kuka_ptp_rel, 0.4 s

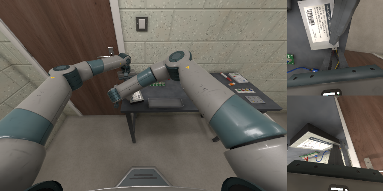R joints 93 -8 -119 91 -137 84 -34, 691 108 44, 78 -13 -61, 38 87 30, 0. L joints 84 17 -92 63 -94 84 -117, 747 119 15, 1 1 -100, -29 96 0, 22. Torso joints 663. Camera 133 0 569, 69 -1 -73, -1 -100 0

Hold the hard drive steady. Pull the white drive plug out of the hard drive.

R: PTP_REL {A1 -0.01, A2 0.01, A3 0.00, A4 -0.18, A5 0.01, A6 -0.12, A7 -0.13}
L: PTP_REL {A1 -0.08, A2 -0.03, A3 0.04, A4 -0.05, A5 0.27, A6 0.28, A7 0.05}
L: GRIP(37.2)
